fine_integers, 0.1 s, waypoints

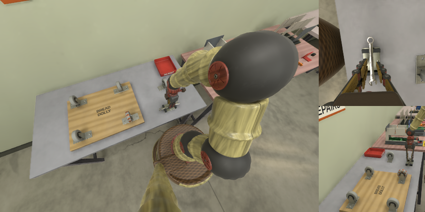R 359 -14 55, 1 0 -100, 100 8 1, 29. Camera 33 173 805, 41 -13 -91, -29 -96 0
35886,-1412,5505,21230,23117,71,2887

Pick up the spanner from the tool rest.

35876,-1390,3988,21255,23111,186,2888
